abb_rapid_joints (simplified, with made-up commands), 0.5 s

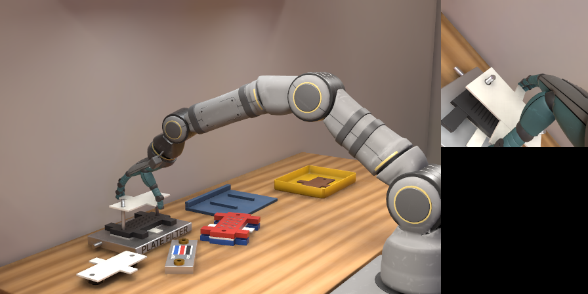R joints 1 46 7 66 -12 30 8, 682 38 887, 3 -3 -100, 100 3 3, 81, tips 13 -19 98, 18 99 98, 4 98 100. Torso joints 475. Base. Camera -305 1116 1337, 57 -79 -22, -81 -58 0
MoveAbsJ [1.1,45.8,6.8,66.1,-12.4,29.8,8.3], v10, fine, tool0;
g_MoveTo 80.6;
Set_thumb [13.0,-18.9,98.0];
Set_index [17.7,99.2,98.2];
Set_middle [4.1,98.4,100.2];
Set_torso [475.2];
Set_base [0.0,0.0,0.0];

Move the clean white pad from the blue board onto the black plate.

MoveAbsJ [0.8,47.5,6.2,67.4,-12.7,26.8,8.8], v20, fine, tool0;
Set_thumb [12.8,-13.8,100.0];
Set_index [17.6,96.7,99.4];
Set_middle [4.4,93.5,101.4];
